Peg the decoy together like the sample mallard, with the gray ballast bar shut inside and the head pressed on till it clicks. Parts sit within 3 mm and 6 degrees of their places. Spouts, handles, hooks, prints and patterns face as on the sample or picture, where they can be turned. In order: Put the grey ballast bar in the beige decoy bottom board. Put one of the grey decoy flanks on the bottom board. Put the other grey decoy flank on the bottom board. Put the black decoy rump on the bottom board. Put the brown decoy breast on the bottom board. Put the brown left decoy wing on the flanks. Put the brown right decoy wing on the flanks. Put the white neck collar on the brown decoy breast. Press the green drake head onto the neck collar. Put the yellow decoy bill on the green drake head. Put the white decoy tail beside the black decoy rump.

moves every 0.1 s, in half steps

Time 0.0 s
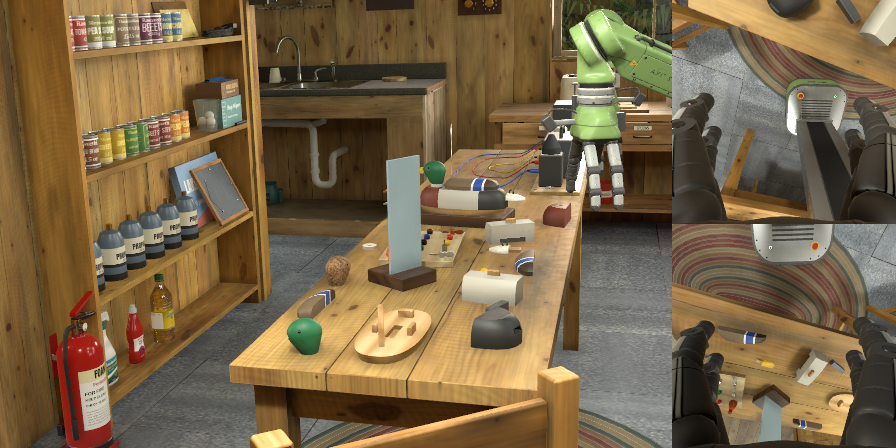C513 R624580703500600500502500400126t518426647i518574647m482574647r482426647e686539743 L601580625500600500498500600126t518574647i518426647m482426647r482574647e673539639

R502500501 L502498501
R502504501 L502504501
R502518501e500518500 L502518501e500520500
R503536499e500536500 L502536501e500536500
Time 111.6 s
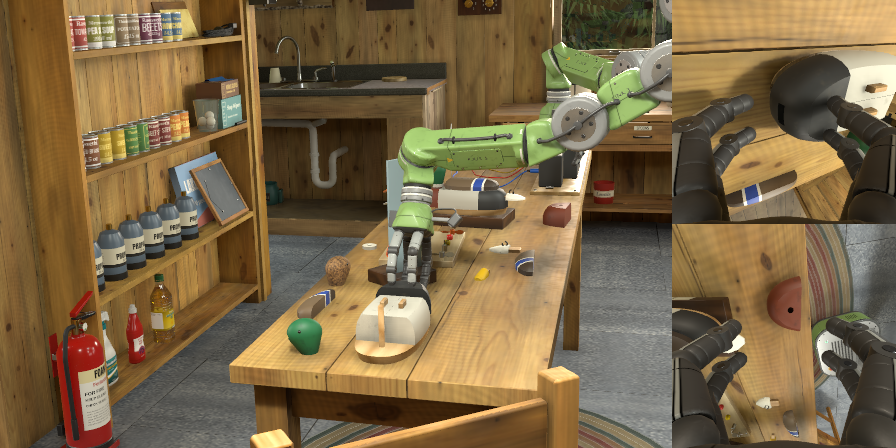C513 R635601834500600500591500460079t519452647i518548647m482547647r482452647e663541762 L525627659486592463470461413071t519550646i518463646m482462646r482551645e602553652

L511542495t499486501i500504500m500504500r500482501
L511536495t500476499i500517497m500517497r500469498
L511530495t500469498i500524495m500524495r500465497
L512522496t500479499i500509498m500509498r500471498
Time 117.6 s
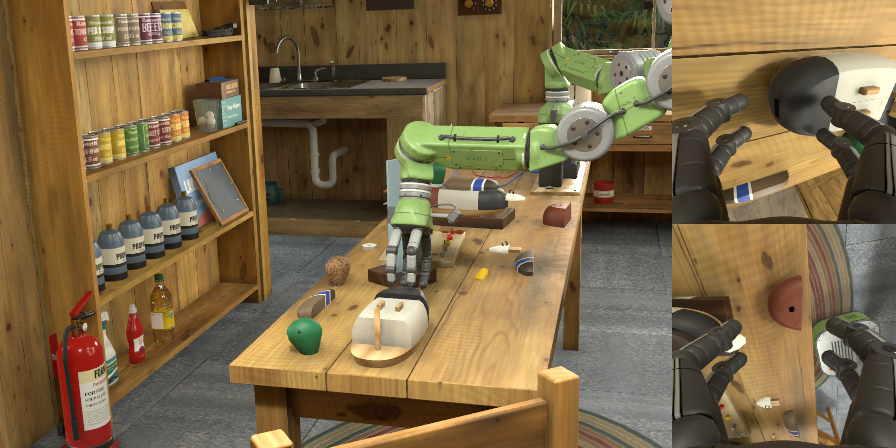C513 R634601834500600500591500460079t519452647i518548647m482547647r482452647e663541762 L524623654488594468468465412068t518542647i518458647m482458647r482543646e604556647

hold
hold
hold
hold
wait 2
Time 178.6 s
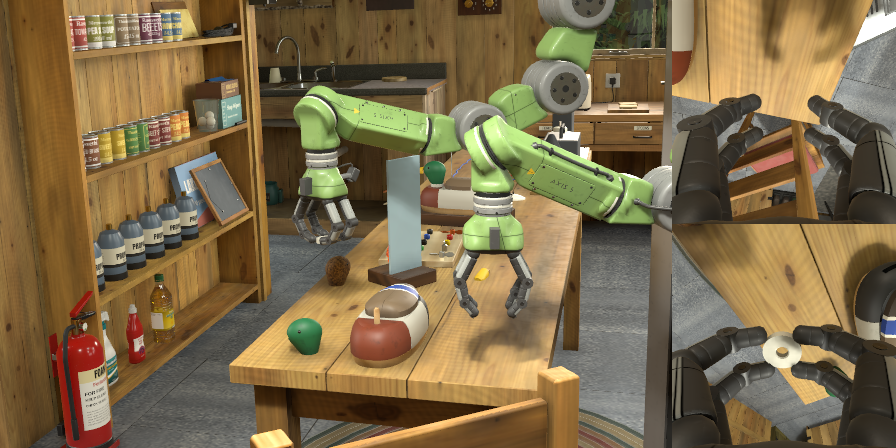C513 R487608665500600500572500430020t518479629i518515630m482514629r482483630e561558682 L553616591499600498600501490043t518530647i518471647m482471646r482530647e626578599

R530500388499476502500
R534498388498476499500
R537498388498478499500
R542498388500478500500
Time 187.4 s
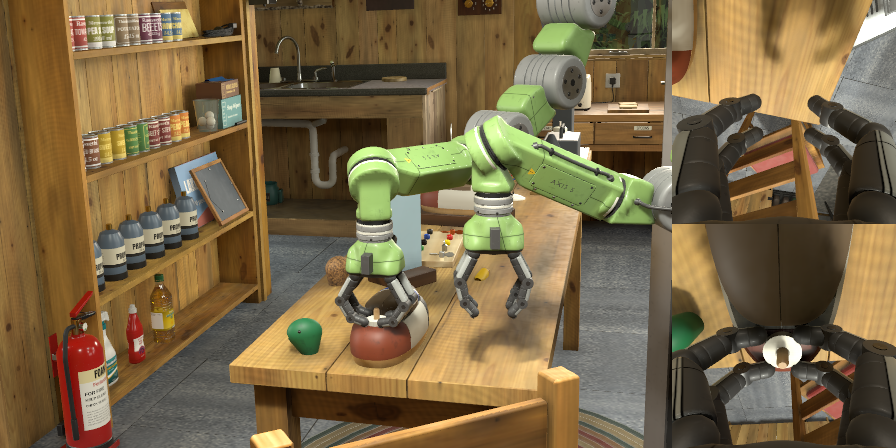C513 R508628608500600501594500466021t518479629i518515630m482514629r482483630e567559657 L553616591499600498600501490043t518530647i518471647m482471646r482530647e626578599

R502498501i500499499m500501500r500502499 L505498482500502500500t500506500i500493500m500493500r500506500
R502492501t500500501i500503500m500505501r500498500 L507498454500506500500t500506500i500494500
R501482503i500505501m500507501r500496500 L510500425500510500500
R497462508500494500500t500500501i500506501m500506501r500495500 L514500401500514500500
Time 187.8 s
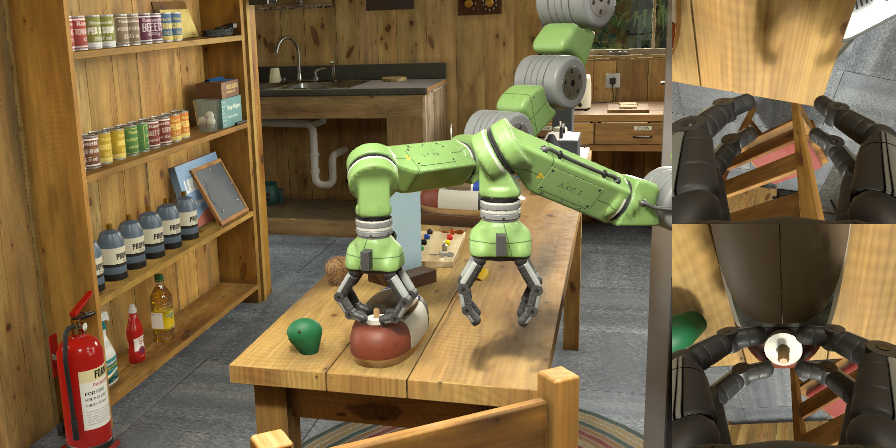C513 R508626608500600501594500466024t518479630i518519630m482519630r482481630e567559657 L554616579499600499599501485055t518536647i518465647m482464646r482535647e627578597

R492446519500484500500m500504501 L517498386500516500500
R479448542500466500500t500494500i500508500m500507500r500493500 L517498379498516499500
R468460563500448500500t500489501i500511500m500511500r500489500 L517498379498516499500
R456478579500434500500i500509500 L515498380498516499500
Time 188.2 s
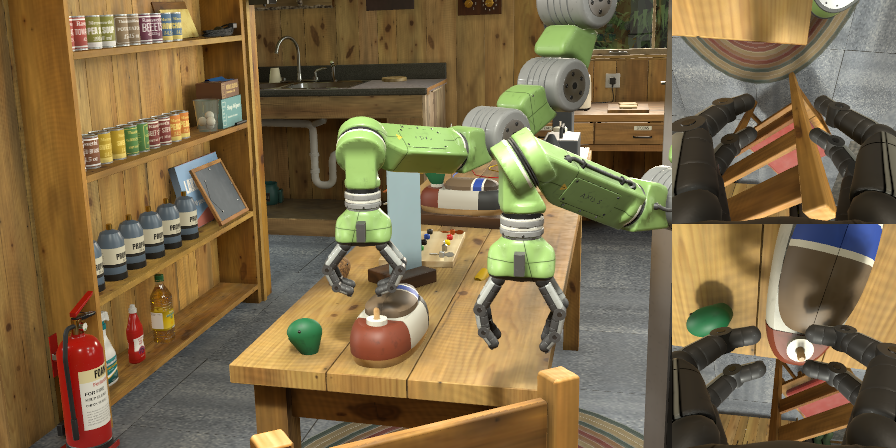C513 R502616617499600500600501495041t519471631i518528631m482528630r482472630e566558661 L557616553499600500596501473055t518536647i518465647m482464646r482535647e624576590

R451492587500428500500t500495501 L515498380498516499500
R451500590501424498500t500499499 L515498380498516499500
R451498590502424501500t500500499 L515496380498516499500
R452498589502424501500 L515496380498516499500
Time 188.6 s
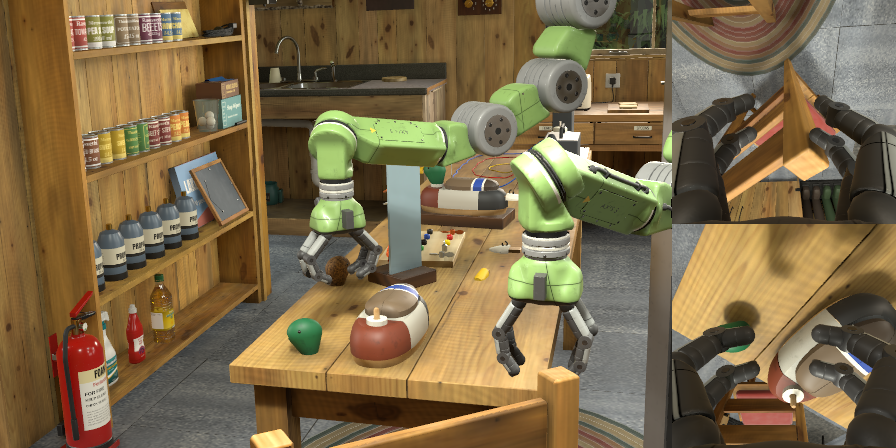C513 R491616636500600500588501547047t519468630i518531631m482531630r482468630e562556669 L560616528500600501593500462055t518536647i518465647m482464646r482537647e618572579

R452498589502422501500 L515498380497516501500
R450498589502422501500 L513496381497516501500
R450500589500424500500 L512498392498514499500
R450500589500424500500 L510496413496510499500
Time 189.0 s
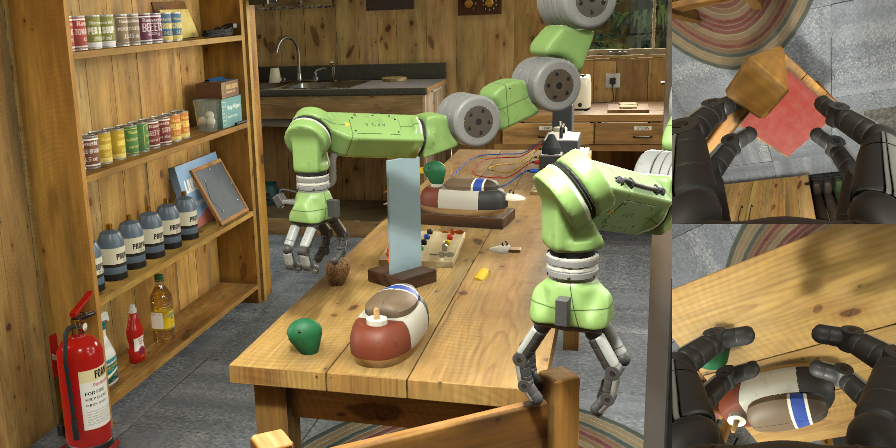C513 R481617656500600500549500587047t519468630i518531631m482531630r482468630e556553677 L563616505501600500588500453062t518536647i518458647m482464646r482536647e613565564

R452498589502424501500 L508498445497506501500i500512499
R454496587501424503500e459462533 L505498475i500507500e495494487
R457496585499428502500 Li500503500
R464496572500440500500 Li500499500
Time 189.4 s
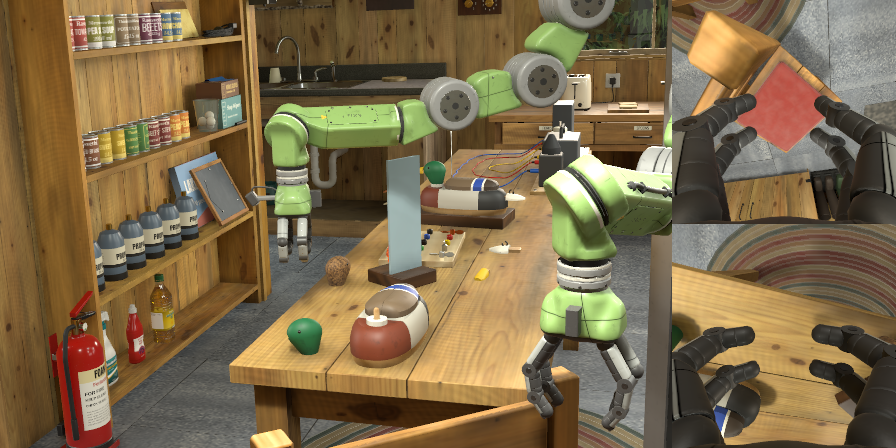C513 R471616673500600499498501600047t519468630i518531631m482532630r482468630e548546684 L564616499500600500587500451054t518536647i518466647m482464646r482536647e612563559

R473498554502456501500
R485500529502476501500
R496500509500490500500
R502496501 L503498499
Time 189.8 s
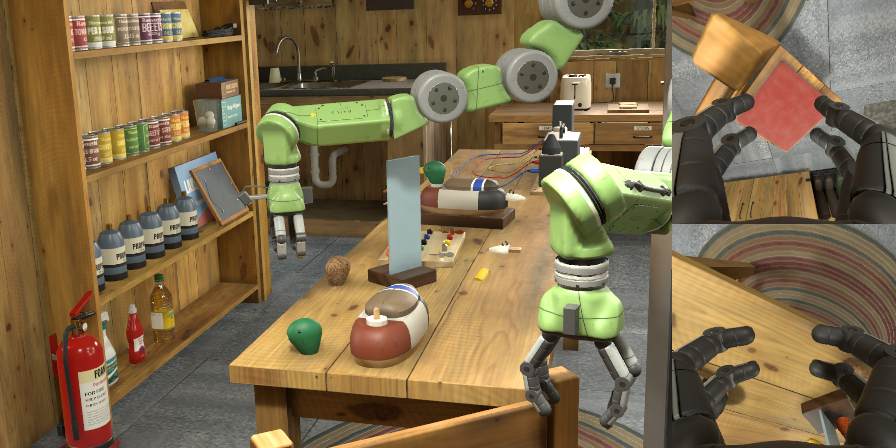C513 R467617678501600500482500598047t519468630i518531631m482532630r482468630e544542687 L563616499501600499587499451056t518536647i518464646m482464646r482536647e612563559

hold
hold
hold
hold
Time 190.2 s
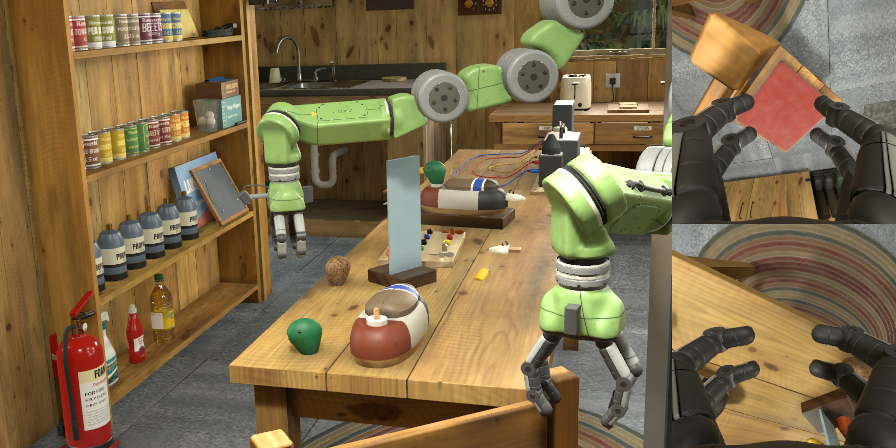C513 R468616678500600500482500598047t519468630i518531631m482532630r482468630e544542687 L564616499500600499587499451056t518536647i518464646m482464646r482536647e612563559

R502500501
L501498503
hold
hold
hold
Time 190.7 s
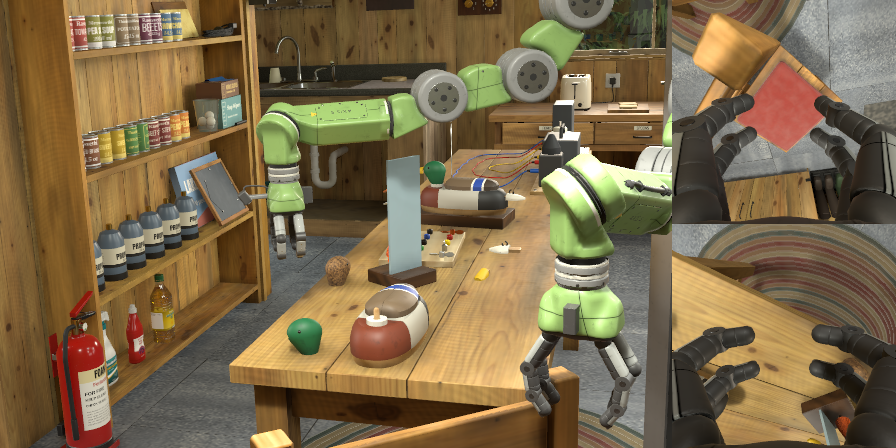C513 R467616678500600500482500598047t519468630i518531631m482532630r482468630e544542687 L563616499501600499587499451056t518536647i518464646m482464646r482536647e612563560

B500500498
B499500490
B498499479
B496499468
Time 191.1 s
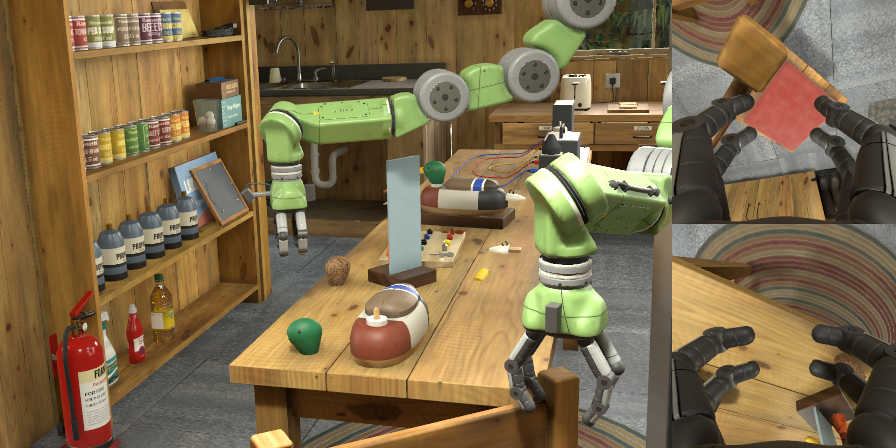C513 R469616685500600500486500599047t519468630i518531631m482532630r482468630e545542690 L558616503500600500585499448056t518536647i518464646m482464646r482536647e609563561

B495498458
B494498449
B493498440
B492498433
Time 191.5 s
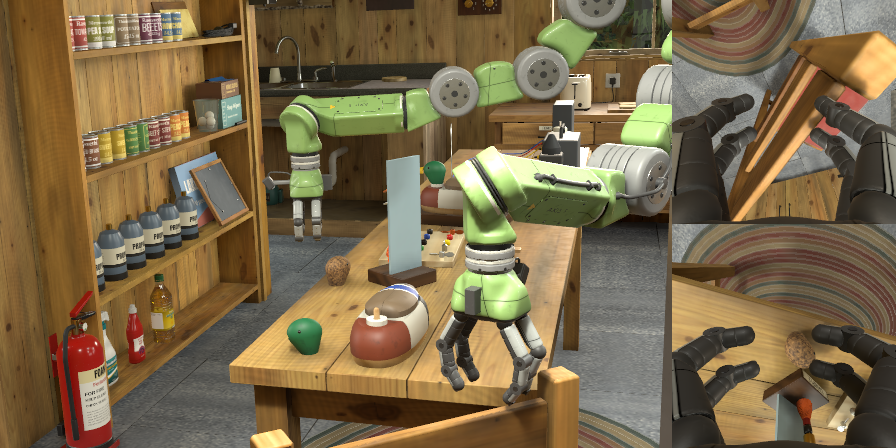C513 R478616715500600500502500600047t519468630i518531631m482532630r482468630e553542705 L537616521500600499576499435056t518536647i518464646m482464646r482536647e598563569

B492498427
B491498423
B491498420
B491497419
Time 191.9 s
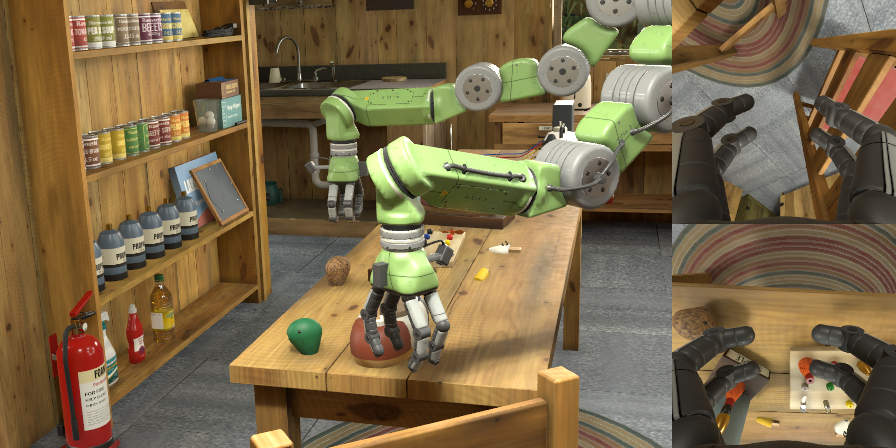C513 R500616754500600500525500597047t519468630i518531631m482532630r482468630e570542727 L513616551500600499559499419056t518536647i518464646m482464646r482536647e583563584

B491497419
B491497421
B491498424
B491498428
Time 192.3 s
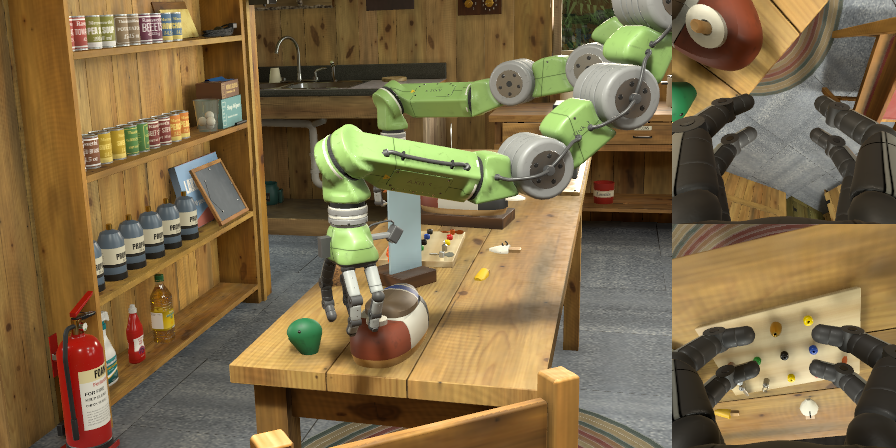C513 R530617787500600499546501589047t519468630i518531631m482532630r482468630e592542745 L496616587500600499539499408056t518536647i518464646m482464646r482536647e572563602

R504496498502500501500 B492498434
B494498442
B495498451
R499500497 B495498460
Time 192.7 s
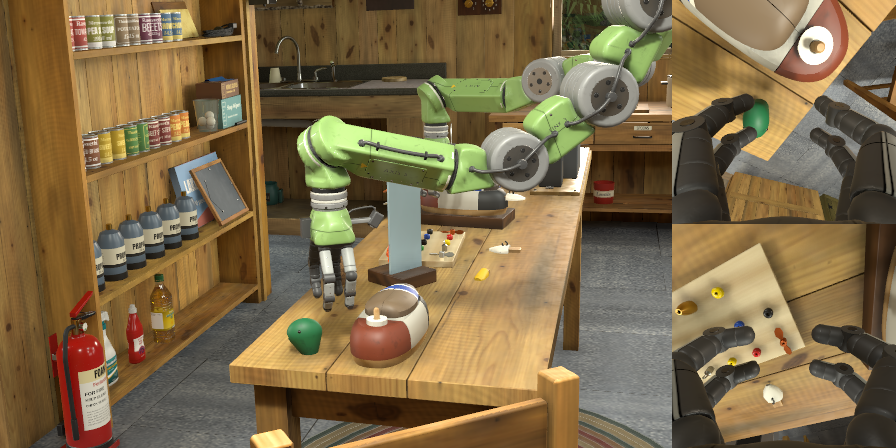C513 R555616806500600500560500580047t519468630i518531631m482532630r482468630e612542755 L489616614500600499524499403056t518536647i518464646m482464646r482536647e566562618

B496499471
B498500482
B500500492
hold
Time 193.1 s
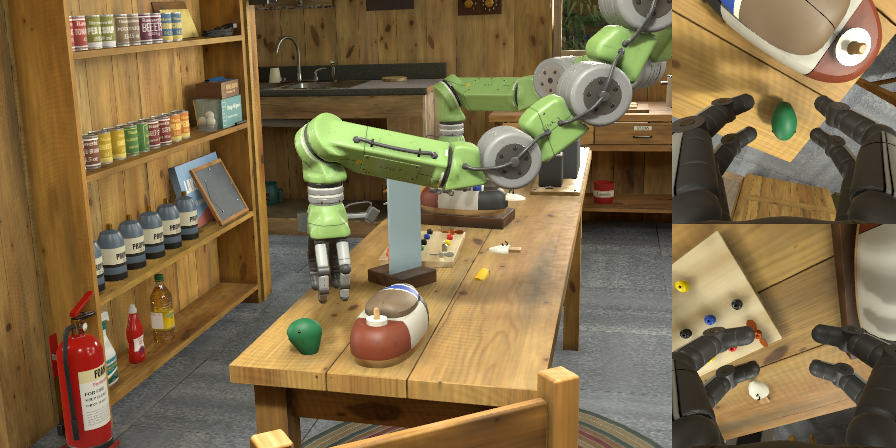C513 R563616810500600500564500577047t519468630i518531631m482532630r482468630e619542757 L488616622500600499519499402056t518536647i518464646m482464646r482536647e565563624

hold
hold
hold
hold
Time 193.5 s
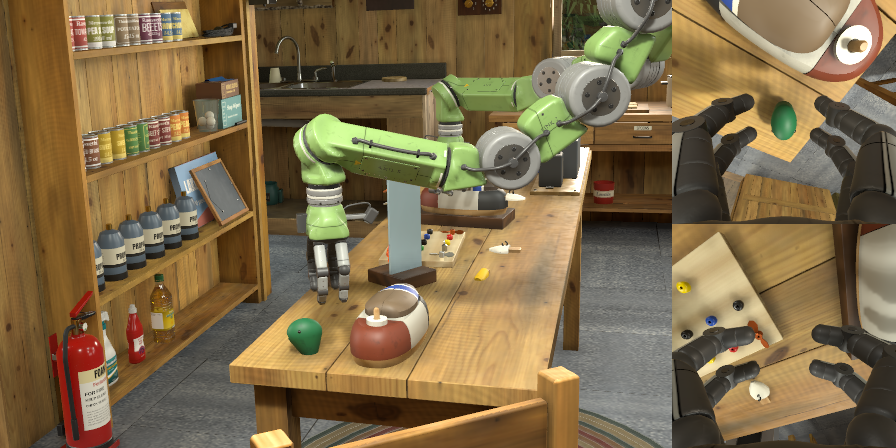C513 R562616810500600500564500577047t519468630i518531631m482532630r482468630e618542757 L488616622500600499519499402056t518536647i518464646m482464646r482536647e565563624

L497500498
L483506496
L463514490
L450520488502498501500
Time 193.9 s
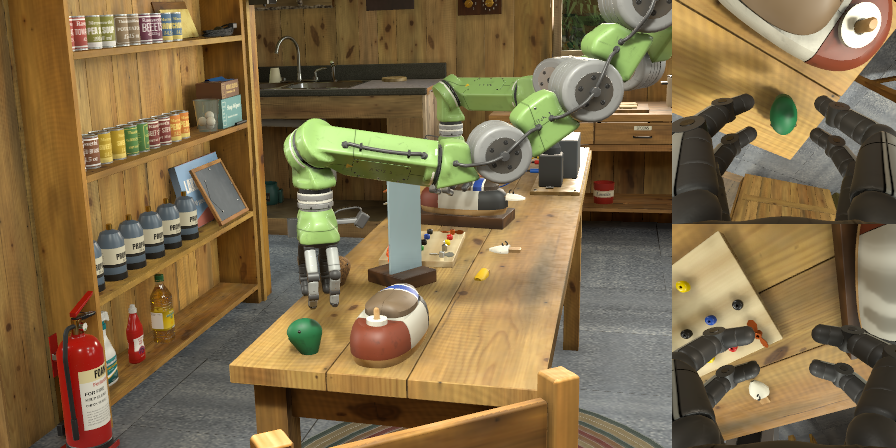C513 R563616810500600500564500577047t519468630i518531631m482532630r482468630e619542757 L482618620500600499519499402056t518536647i518464646m482464646r482536647e561560623

L455518489
L470512492
L486504496
hold
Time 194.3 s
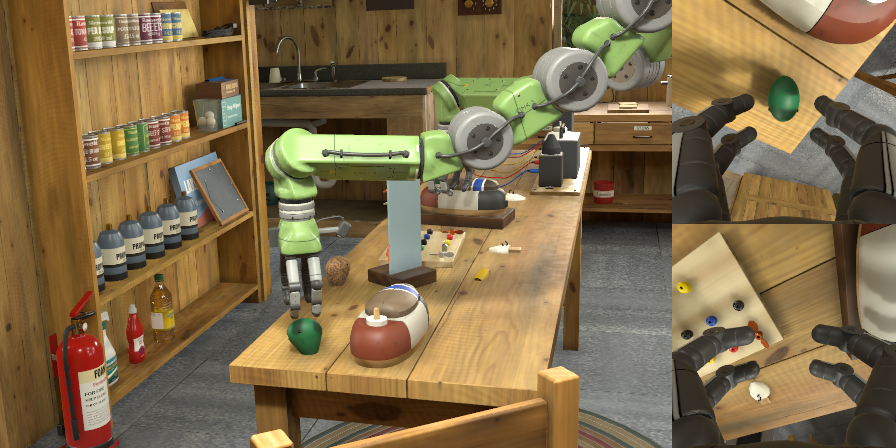C513 R562616810500600500564500577047t519468630i518531631m482532630r482468630e619542757 L476621619500600500520500402056t518536647i518464646m482464646r482536647e554553622

hold
hold
L503502502
L503510502501502498500
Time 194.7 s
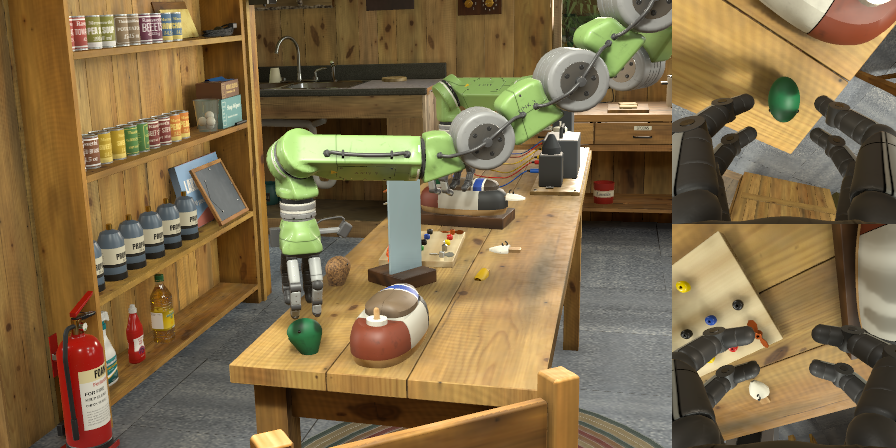C513 R563616810500600500564500577047t519468630i518531631m482532630r482468630e619542757 L477622619500600500520500402056t518536647i518464646m482464646r482536647e554554622

L504524501
L503536499
L503544499
L503542499
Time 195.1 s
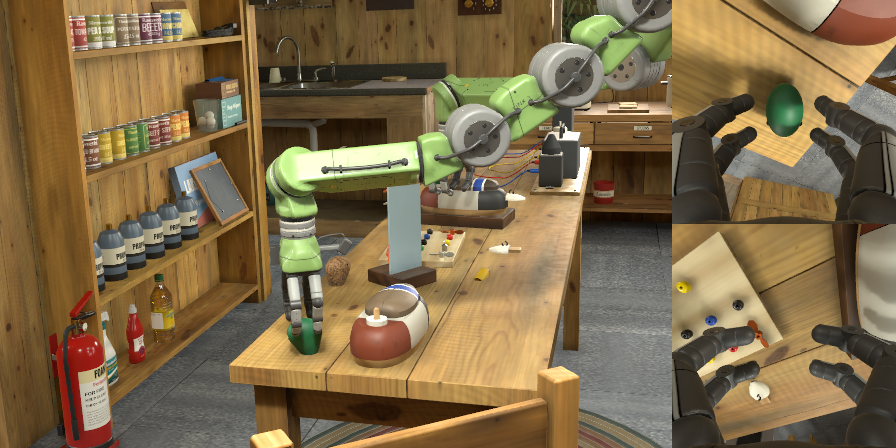C513 R563616810500600500564500577047t519468630i518531631m482532630r482468630e619542757 L476629619501600500519500402056t518536647i518464646m482464646r482536647e552552622

L504528501
L504512501
L504504501
hold
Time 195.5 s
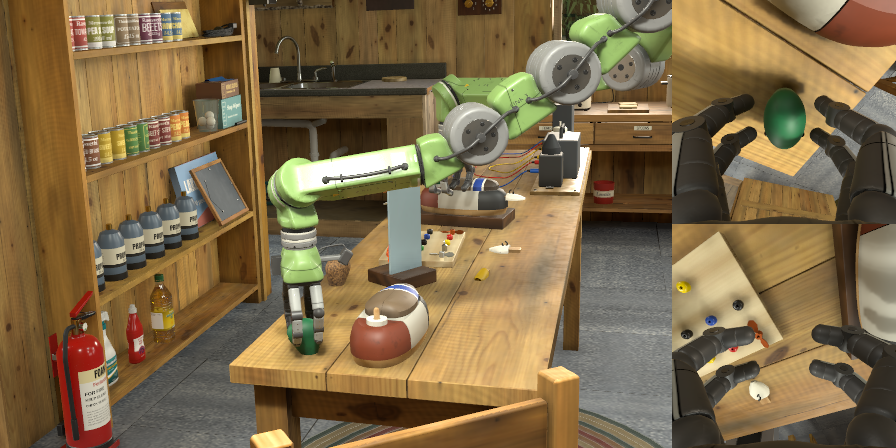C513 R563616810500600500564500577047t519468630i518531631m482532630r482468630e619542757 L477633619501600500519500402056t518536647i518464646m482464646r482536647e552552622

L503496499
Lt500497500i500503500m500503500r500497500
Lt500491500i500508500m500508500r500491500
Lt500488500i500512500m500512500r500488500
Lt500488500i500512500m500512500r500487500
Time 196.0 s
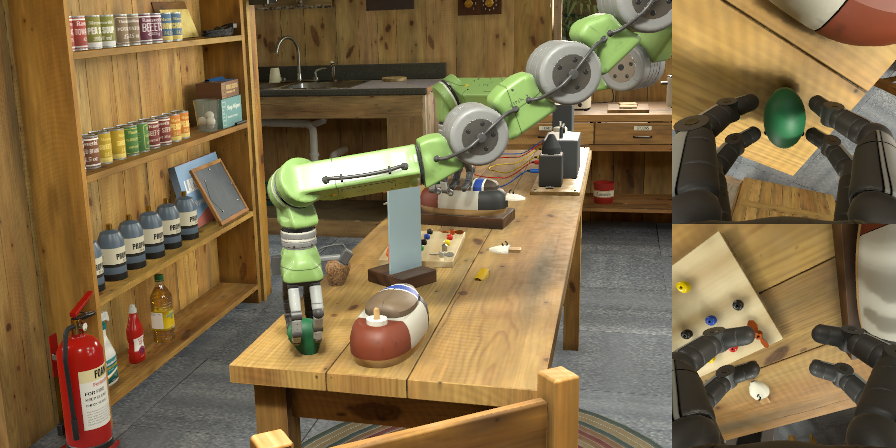C513 R563616810500600500564500577047t519468630i518531631m482532630r482468630e619542757 L477633619501600500519500402042t518528647i518470647m482470646r482529647e552552622

Li500512500m500512500r500489500
Lt500494500i500505500m500505500r500494500
Lt500494498i500507498m500507498r500492497
Lt500483493i500522491m500522491r500476490
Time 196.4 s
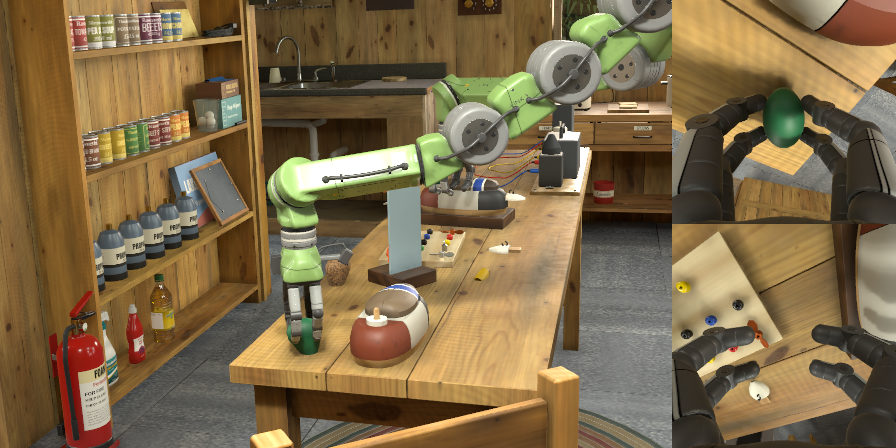C513 R563616810500600500564500577047t519468630i518531631m482532630r482468630e619542757 L477633619500600500519500402030t518522647i518476647m482477647r482523648e552552622

Lt500474488i500536482m500535482r500463481
Lt500472486i500540479m500539479r500461479
Li500539479m500538480
Lr500463480
Lt499475488
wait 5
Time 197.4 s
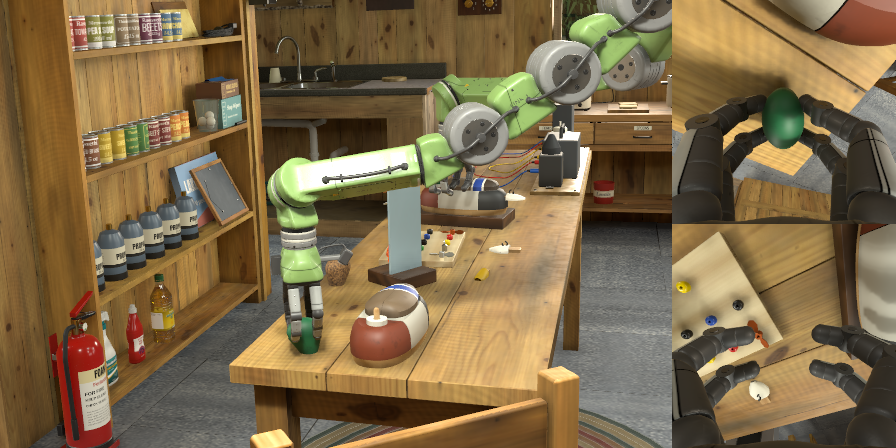C513 R563616810500600500564500577047t519468630i518531631m482532630r482468630e619542757 L477633619501600500519500402026t519520646i518477646m482478646r482520646e552552622

L506496499
hold
hold
hold
L504494501
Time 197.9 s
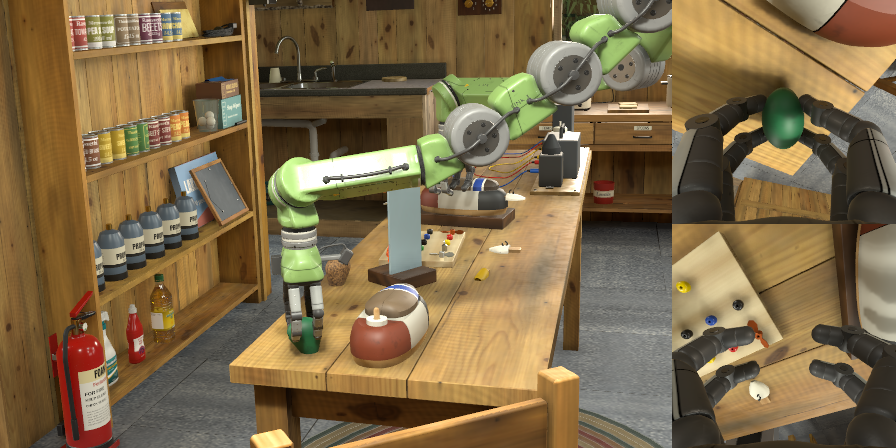C513 R563616810500600500564500577047t519468630i518531631m482532630r482468630e619542757 L477633619500600500519500402026t519520646i518477646m482478646r482520646e552552622

L504488501
L504476501
L506464499
L509440497499492502500
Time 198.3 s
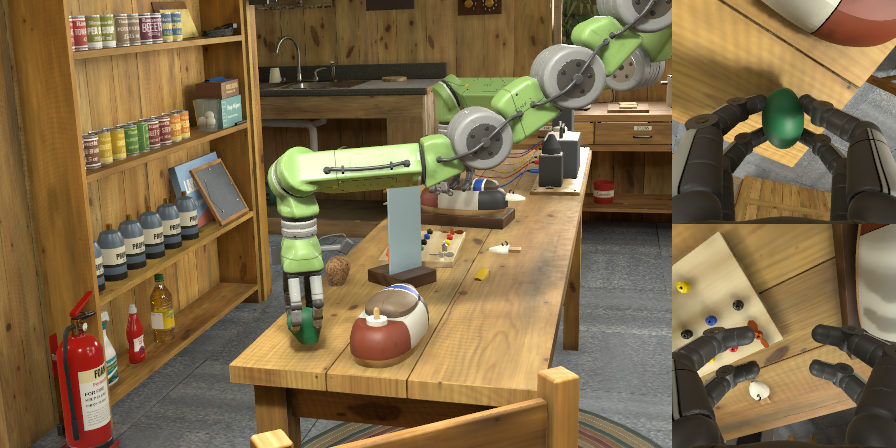C513 R563616810500600500564500577047t519468630i518531631m482532630r482468630e619542757 L477627619500600500520500402026t519520646i518477646m482478646r482520646e553553622

L523420491500480500500
L543404483500462500500
L562400476500444500500
L574406473501432498500
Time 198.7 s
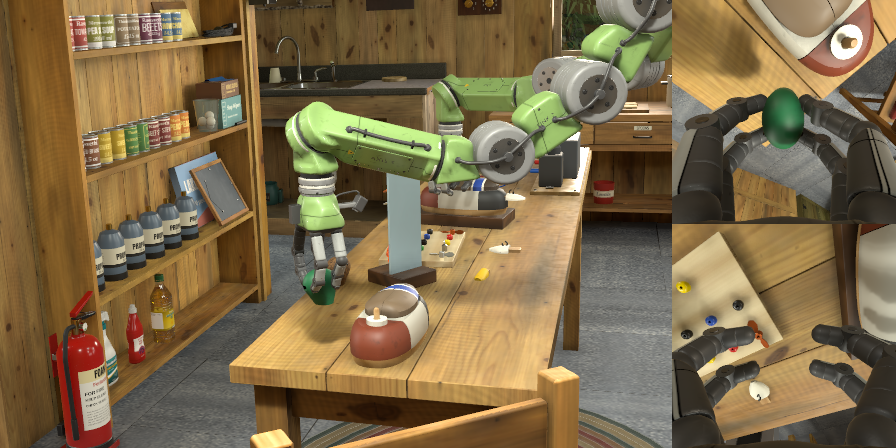C513 R563616810500600500564500577047t519468630i518531631m482532630r482468630e619542757 L486608615499600500549501413026t519520646i518477646m482478646r482520646e562560621

L578420470501426498500
L579454469499424497500
L576492469501426496500
L563524475501438496500
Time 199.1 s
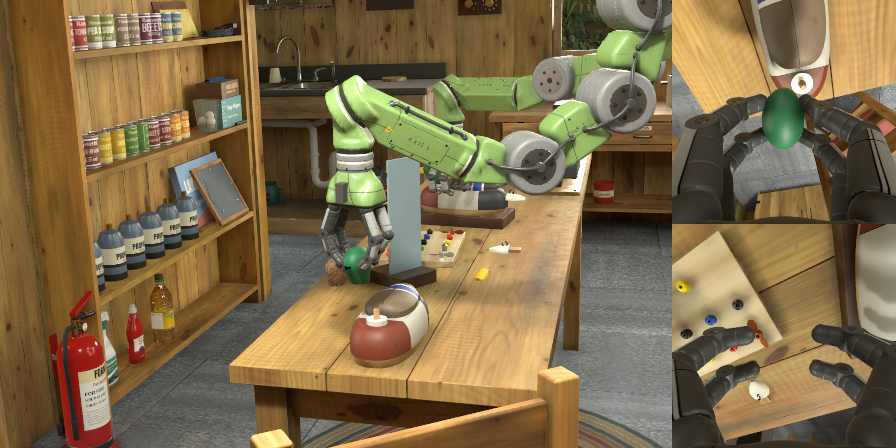C513 R563616810500600500564500577047t519468630i518531631m482532630r482468630e618542757 L502601609499600500586501449026t519520646i518477646m482478646r482520646e573564619

L548540479499454497500
L529536488499472497500
L513524495t498475488i501539479m501537480r501463480
L504512498i501539479m501537480r501463480
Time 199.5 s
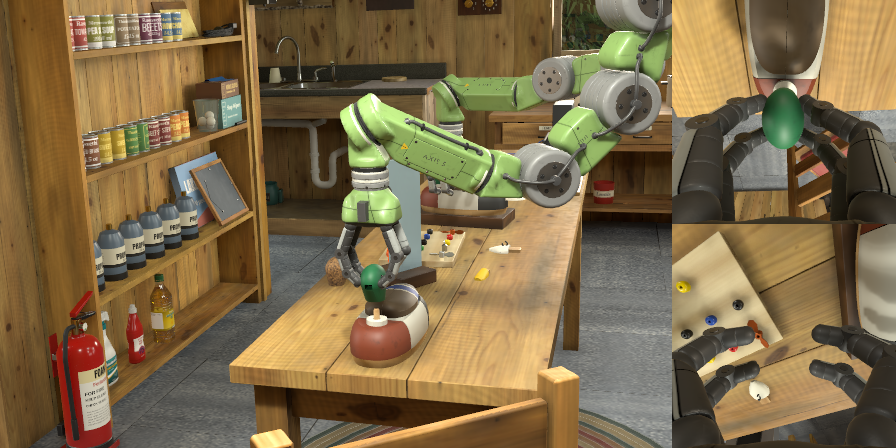C513 R563616810500600500564500577047t519468630i518531631m482532630r482468630e618542757 L507608607500600500594500465026t519520646i518478646m482478646r482520646e579570618

L503504499500500500500i501539479m501537480r501463480
Li501539479m501538480r501463480
Li501539479m501538480r501463480
Li501539479m501538480r502463480
L504500498500502500500i501539479m502538480r502463480
L505502496501504503500i502539479m502538480r502463480
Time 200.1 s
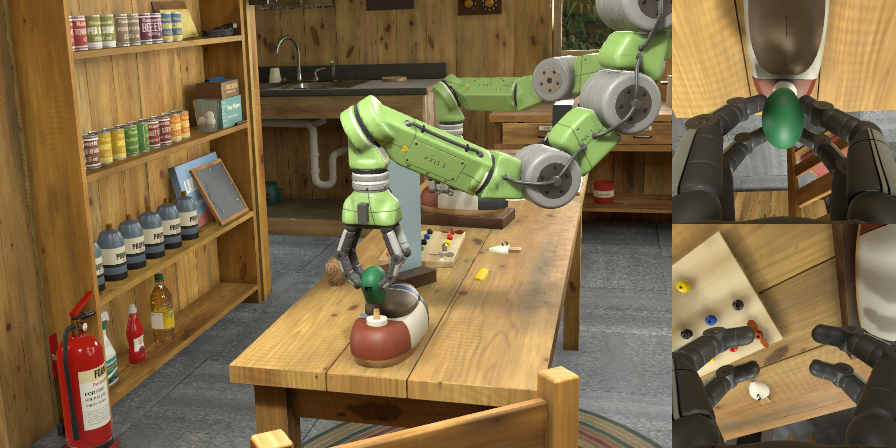C513 R563616810500600500564500577047t519468630i518531631m482532630r482468630e618542757 L507608607500600500593500464026t519520646i518478646m482478646r482520646e579570618

L505512496501504503500i502539479m502538480r502463480
L504520498i502539479m502538480r502463480
L503524499i502539479m502538480r502463480
L502524501i502539479m502538480r502463480
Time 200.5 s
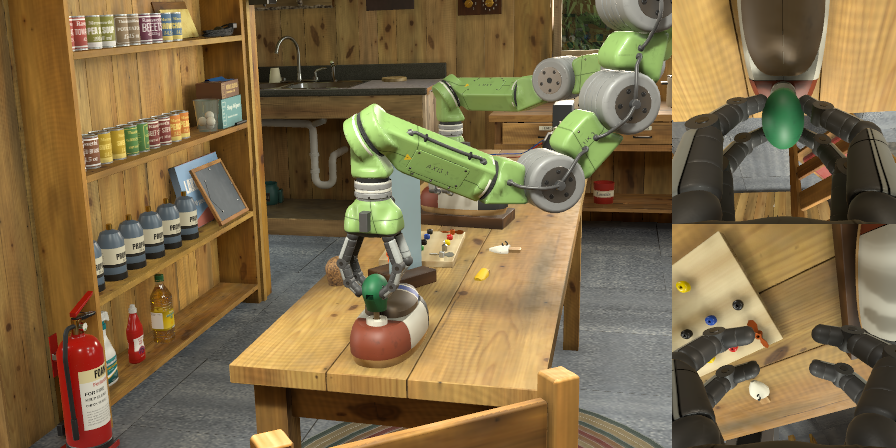C513 R563616810500600500564500577047t519468630i518531631m482532630r482468630e618542757 L508612607499600500593501463026t519520646i518478646m482478646r482520646e581572618

L502526501i502539479m502538480r502463480
L504530501i502539479m502538480r502463480
L504528501i502538480m502538480r502463481
L504530501i502538480m502537480r502463480
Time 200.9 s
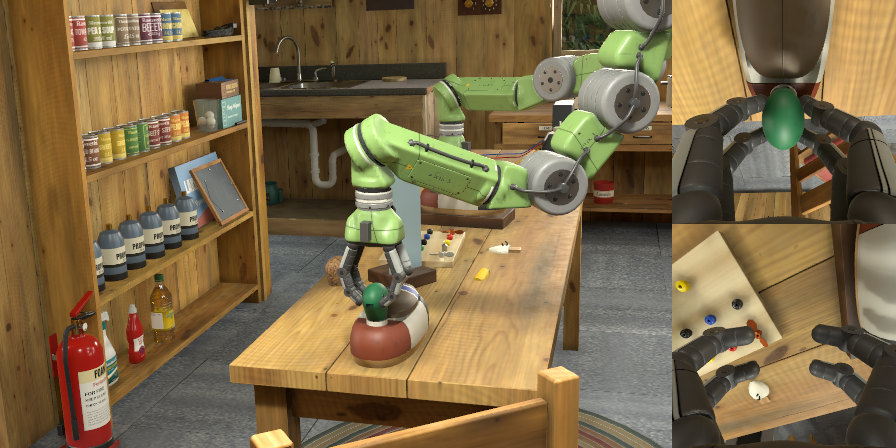C513 R563616810500600500564500577047t519468630i518531631m482532630r482468630e618542757 L507616607498600500593501463026t519520646i518478646m482478646r482520646e581573618

L504524501i502538480m502537480r502463480
Lt500474488i500537481m500537481
L504514501
L504506501
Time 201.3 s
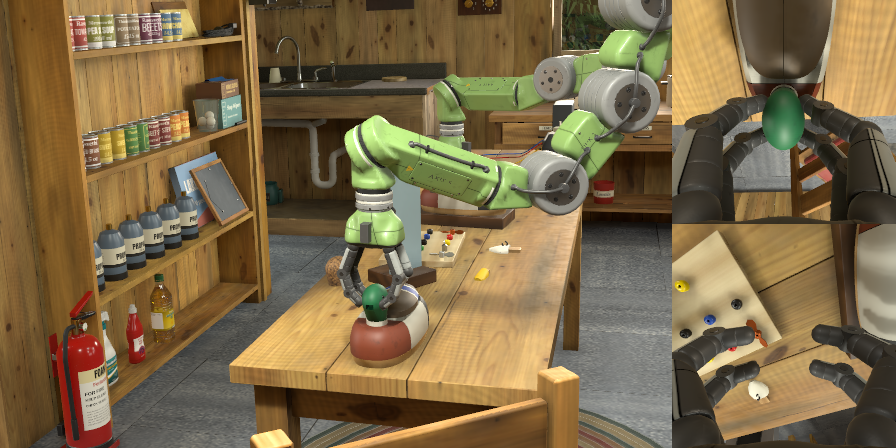C513 R563616810499600500564500577047t519468630i518531631m482532630r482468630e618542757 L507616607498600500593502463026t519520645i518478645m482479645r482520646e581573618

L504500501
L504496501
hold
hold
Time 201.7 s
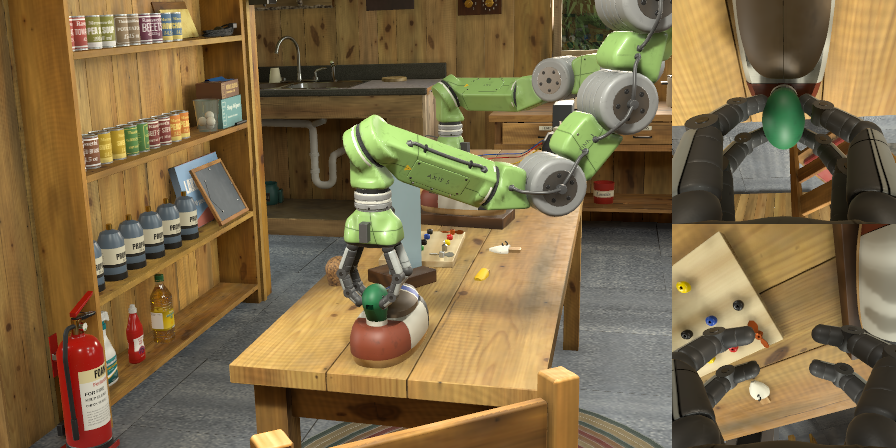C513 R562616810500600500564500577047t519468630i518531631m482532630r482468630e618542757 L507615607499600500593501463026t520520645i518478645m482479646r482521646e582573619

Lt499480491i500529487m500529487r500470486
L504496501t500493498i500511497m500510497r500489497
Lt500501500i500500501m500500501r500500501
Lt500501500i500499500m500499500r500501500
Lt500502500i500499500m500499500r500501500
Lt500502500i500499499m500499499r500501499
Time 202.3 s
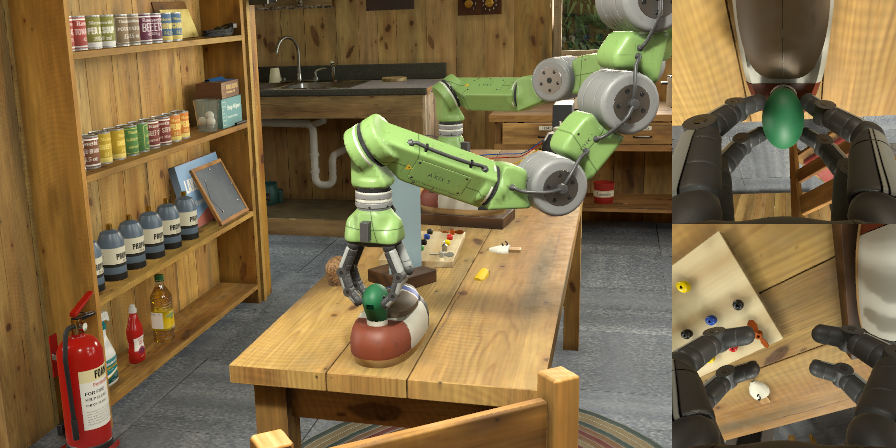C513 R563616810500600500564500577047t519468630i518531631m482532630r482468630e618542757 L508615607499600500593501463031t520522646i518475646m482476646r482523647e582573619

Lt499505500i500497500m500497500r500505500
Li500495500m500496500r500506500
Lt499504500m500496500r500505500
Li500498500m500498500r500502500
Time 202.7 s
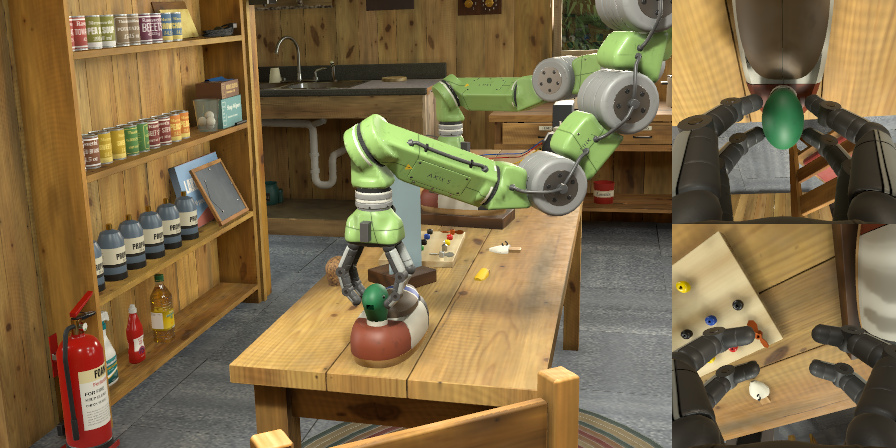C513 R563616810500600500564500577047t519468630i518531631m482532630r482468630e618542757 L508615607499600500593501463040t519527646i518471646m482472646r482528647e582573619

Lt499501501
hold
L503494499
L502480501
L502464501500502500500
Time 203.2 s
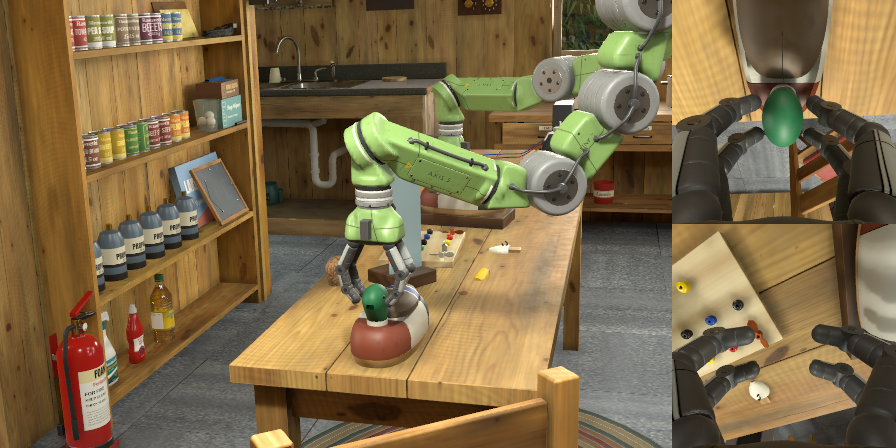C513 R563616810500600500564500577047t519468630i518531631m482532630r482468630e618542757 L508614607499600500593501463041t518528647i518471646m482471646r482529647e581573619

L503442502500504500500
L504428508500508500500
L512438529500522500500
L518458553501538498500
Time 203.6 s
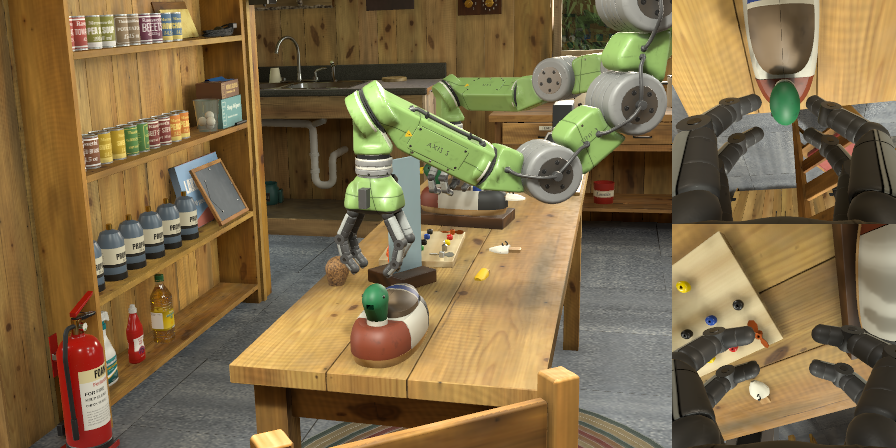C513 R563616810500600500564500577047t519468630i518531631m482532630r482468630e618542757 L508601609499600500589501455041t518528647i518471646m482471646r482529647e580567619

L526478576499556497500
L531490591500570500500
L533498597500576500500
L536500597500576500500
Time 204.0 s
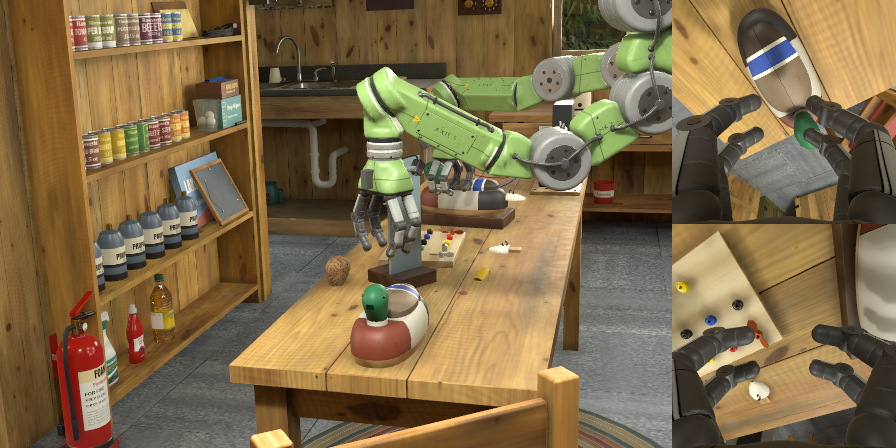C513 R563616810500600500564500577047t519468630i518531631m482532630r482468630e618542757 L514598628499600500559500419041t518528647i518471646m482471646r482529647e587564626

L539500596501574498500
L540498594501574498500
L542498591501576498500
L545500591501576498500
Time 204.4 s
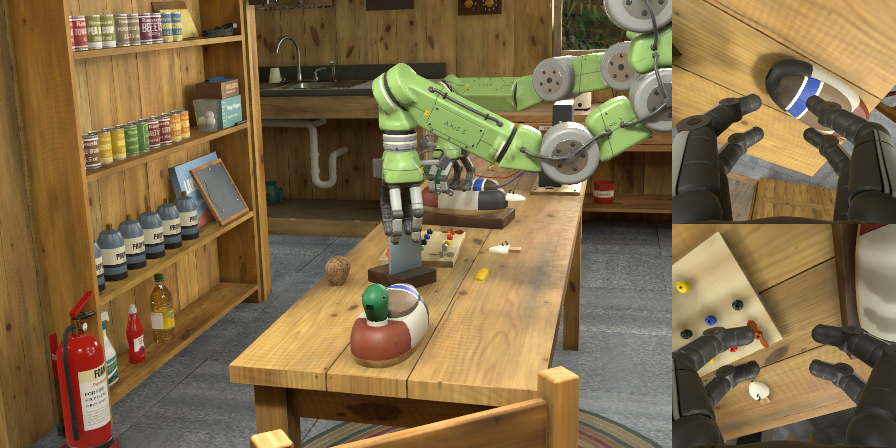C513 R563616810500600500564500577047t519468630i518531631m482532630r482468630e618542757 L522598648500600500507500400041t518528647i518471646m482471646r482529647e593563631

L547500592503576499500
L548500590503576499500
L549506588500576500500
L550514587500574500500
